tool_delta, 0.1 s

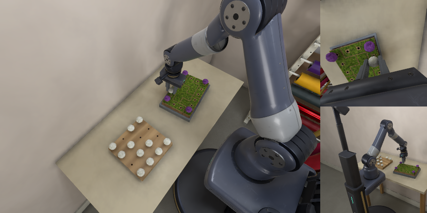R 52 679 507, -1 100 0, -85 0 52, 28. Base. Camera 770, -1 86 52, 100 1 0

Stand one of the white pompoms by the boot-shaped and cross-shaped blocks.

R500500505500500500491 B500500500
